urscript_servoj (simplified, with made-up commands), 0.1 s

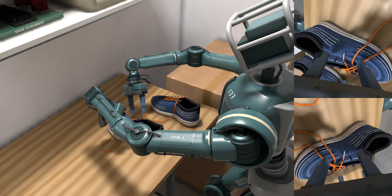R joints 85 16 -87 56 117 -87 -36, 531 -29 119, -31 44 -84, -89 17 42, 62. L joints 79 13 -70 46 102 -103 -52, 539 74 115, -40 -37 -84, 91 -2 -42, 62. Torso joints 373. Base. Camera 24 884 919, 37 -73 -57, -90 -43 -3
right: servoj([1.4826, 0.2798, -1.5140, 0.9731, 2.0504, -1.5169, -0.6280])
right: rq_move(112)
left: servoj([1.3707, 0.2321, -1.2146, 0.7957, 1.7756, -1.8000, -0.9071])
left: rq_move(110)
set_torso([0.373])
set_base([0.000, 0.000, 0.0000])

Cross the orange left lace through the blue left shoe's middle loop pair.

right: servoj([1.4785, 0.2786, -1.5144, 0.9740, 2.0457, -1.5092, -0.6277])
left: servoj([1.3685, 0.2216, -1.2192, 0.7783, 1.7684, -1.8038, -0.9332])
